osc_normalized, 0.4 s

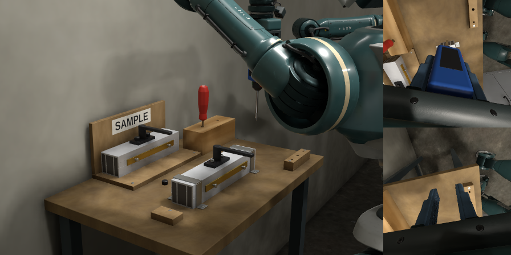R 410 -173 153, 0 0 -100, -94 -34 0, 28. L 397 13 281, 0 0 -100, -100 7 0, 42. Base. Camera -553 908 497, 78 -55 -29, -58 -82 0

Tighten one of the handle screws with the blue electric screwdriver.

[0.000, 0.000, 0.000, 0.000, 0.000, 0.000, 0.49, 0.000, 0.000, 0.000, 0.000, 0.000, 0.000, 0.42, -0.010, 0.008, 0.357]
